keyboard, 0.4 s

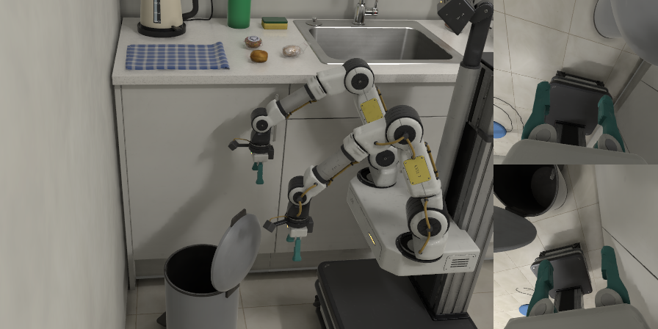R 81 952 1560, 0 100 0, -13 0 99, 72. L 181 1010 1260, 0 100 0, -13 0 99, 72. Camera 1564, 2 51 86, 100 -5 0

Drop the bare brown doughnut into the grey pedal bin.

R> r41 L> d1 r41
